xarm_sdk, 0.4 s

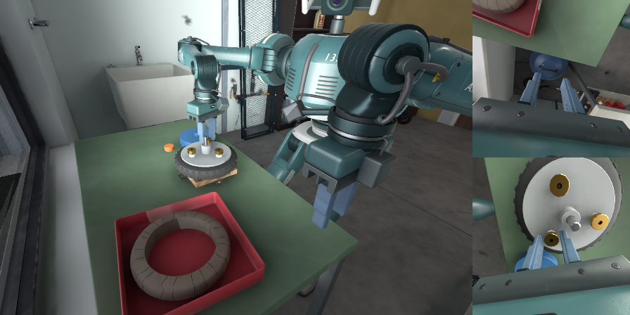R 419 -135 87, 0 0 -100, 98 19 0, 30. L 507 319 173, -1 1 -100, -99 10 1, 36. Base. Camera 781 415 412, -57 -64 -52, -76 65 3
right.set_servo_cartesian([419.0, -134.8, 87.4, -179.9, 0.3, 101.0])
right.set_gripper_position(234)
left.set_servo_cartesian([507.4, 318.8, 172.8, 179.5, 0.3, -95.8])
left.set_gripper_position(282)
base.move(0.0, 0.0, 0.0)

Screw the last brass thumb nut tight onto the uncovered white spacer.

right.set_servo_cartesian([419.3, -134.9, 87.1, -179.4, -0.2, 153.4])
left.set_servo_cartesian([507.5, 318.8, 172.7, 179.5, 0.3, -95.8])
base.move(0.1, 0.1, 0.0)
